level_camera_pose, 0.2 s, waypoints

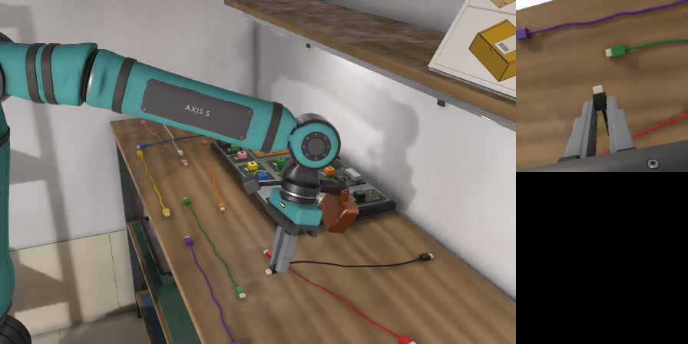R 34 548 824, -24 95 -18, -39 7 92, 13. Base. Camera 616, 0 41 91, 100 1 0
R508637456476595482461507592013 B500500500

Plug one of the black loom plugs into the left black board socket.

R500622466500599483461516591000
